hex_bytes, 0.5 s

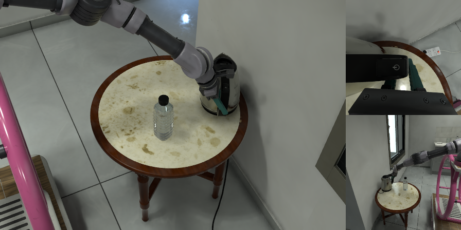R 212 1286 1103, 46 89 -3, -11 3 -99, 23. Camera 1898, 2 77 64, 100 -2 0

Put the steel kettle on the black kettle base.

8098167DF82680E814FFF
